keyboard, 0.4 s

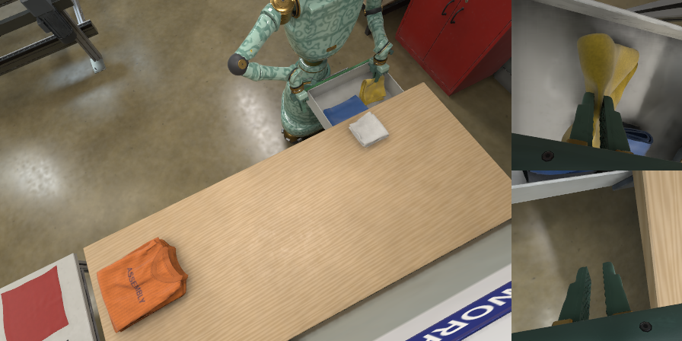R 129 1332 848, 26 89 -37, 39 -45 -80, 16. L 553 1414 1074, 8 98 -16, 42 -18 -89, 9. Base. Camera 2189, -9 93 36, 100 9 0

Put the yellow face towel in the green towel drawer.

L> a7 f12 w15 i1 j1 x4
